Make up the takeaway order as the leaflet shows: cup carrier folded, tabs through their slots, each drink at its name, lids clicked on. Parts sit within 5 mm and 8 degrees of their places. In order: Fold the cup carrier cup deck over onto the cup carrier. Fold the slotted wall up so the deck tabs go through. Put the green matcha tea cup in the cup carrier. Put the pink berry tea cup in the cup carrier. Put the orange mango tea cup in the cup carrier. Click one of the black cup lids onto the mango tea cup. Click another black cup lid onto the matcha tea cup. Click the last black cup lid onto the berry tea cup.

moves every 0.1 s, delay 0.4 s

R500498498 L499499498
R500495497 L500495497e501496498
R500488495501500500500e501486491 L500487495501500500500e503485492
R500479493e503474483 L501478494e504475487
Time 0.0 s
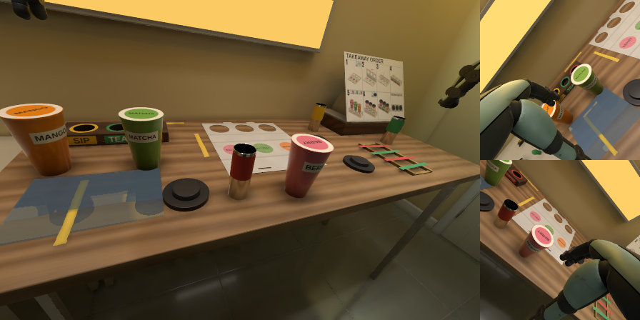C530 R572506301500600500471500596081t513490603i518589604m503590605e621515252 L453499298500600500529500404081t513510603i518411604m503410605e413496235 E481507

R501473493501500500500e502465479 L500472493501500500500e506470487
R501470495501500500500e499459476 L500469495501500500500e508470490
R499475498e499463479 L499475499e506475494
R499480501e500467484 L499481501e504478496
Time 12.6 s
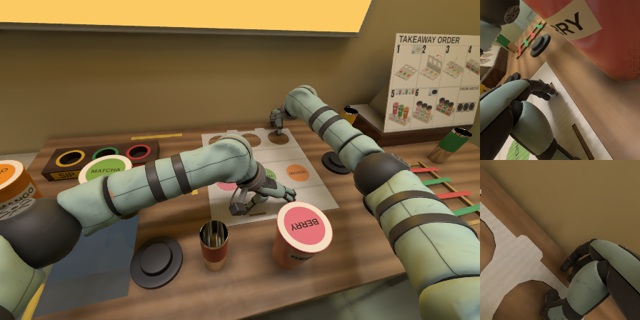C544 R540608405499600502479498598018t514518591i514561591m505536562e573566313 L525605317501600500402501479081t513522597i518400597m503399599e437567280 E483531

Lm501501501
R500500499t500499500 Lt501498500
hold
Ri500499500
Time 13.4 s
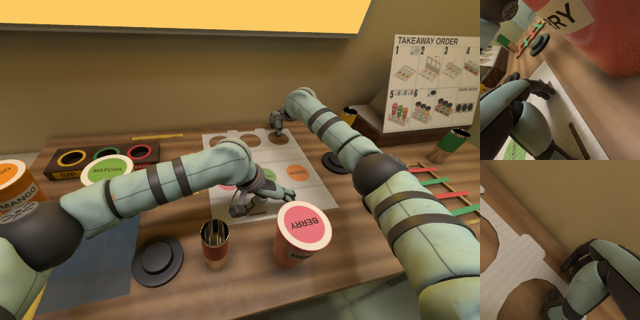C543 R540608406500600503479497598018t514518590i514561591m505536562e573567314 L525607318502600501402502479081t513522596i518400597m504398597e438569280 E483531

Rt500503500i500495500 Lm500503503
Ri500495500
Rt500503500i500495500
Rt501503500i501495500 Lt500498501
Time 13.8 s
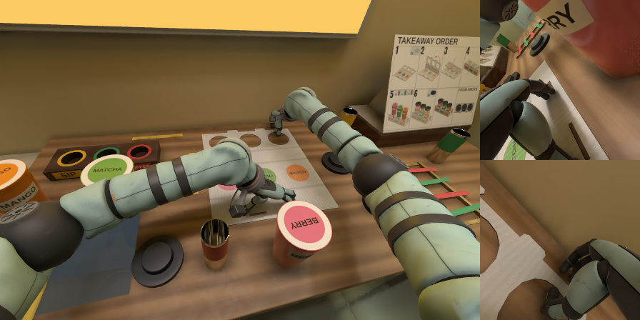C543 R540608406499600503479497598013t514521591i515557592m505536562e573567314 L525607318502600501402502479081t513523596i518400597m504398597e438569280 E483531

R501502500t501503500i501495500
Rt500503500i500500501
Rt500503500i499501500
Rt500500499i500498500
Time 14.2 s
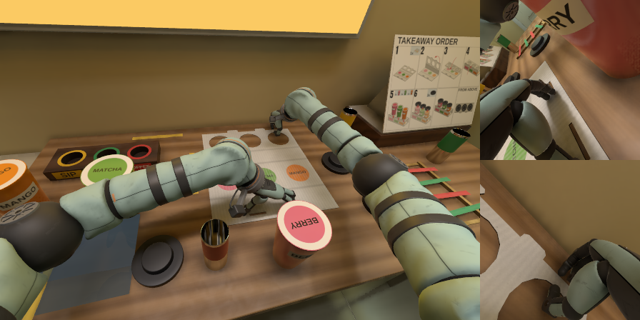C543 R540608406499600503479497598007t514524590i515551591m505536562e573567314 L525606318503600501402503479081t513523596i518400597m503398598e438569280 E483531

Rt500502499i500496498m500500499 Lt500497502
Ri501495498m500500498 Lm500503503
Rt501503499m501500497
Rt501504499i501494498
Rt501505499m500500497 Lm500503502
R500501499t500505498i501493497
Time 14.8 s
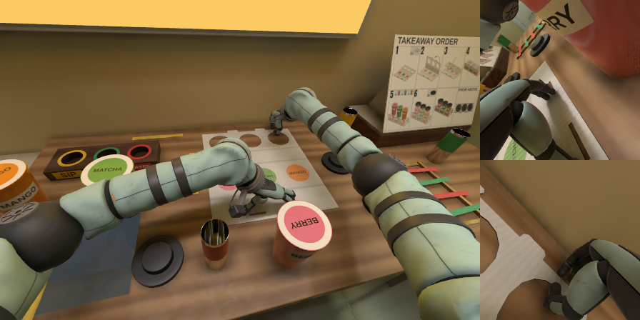C543 R540608406499600503479497598005t514526590i515550591m505536562e573567314 L525606318503600501402503479081t513523596i518400597m504398598e438569280 E483531

R500499499501500500500 Lm500504502
R500497498502500500500t501507497i502492496m500500498 Lt501496502
R501493498503501500500
R500490498503500501500t501508497i502490496m500500498 Lt500496502
R500488498504500501500t501509496i501489495m500501498 Lm500503502
R500486497505500501500t501510495
